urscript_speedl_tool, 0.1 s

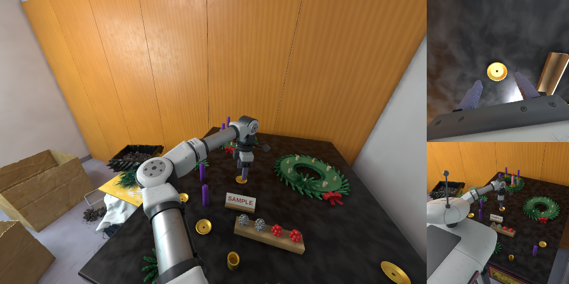R 129 429 521, -1 100 0, 7 0 -100, 70. Base. Head 19 28. Camera 487, 0 47 88, 100 0 0

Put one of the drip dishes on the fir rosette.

speedl(in_tool([0.011, -0.009, 0.097, 0.00, 0.00, 0.00]), a=5)
rq_move(93)
set_base([0.000, 0.000, 0.00])
set_head([0.00, 0.00])
